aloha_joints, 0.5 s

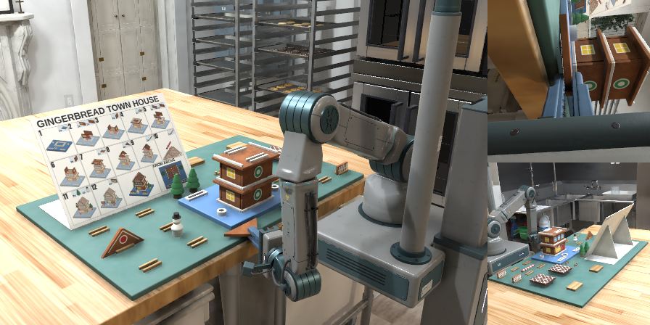R joints -86 58 7 121 -72 96 91, 260 314 925, 95 -32 0, 0 0 100, 8. Torso joints 555. Base. Camera -483 1089 1547, 66 -66 -37, -71 -71 0
[-1.493, 1.017, 0.115, 2.113, -1.259, 1.670, 1.586, 0.07, 0.555, 0.000, 0.000, 0.000]

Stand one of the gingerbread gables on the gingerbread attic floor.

[-1.408, 0.785, 0.164, 2.113, -1.285, 1.598, 1.305, 0.07, 0.555, 0.000, 0.000, 0.000]
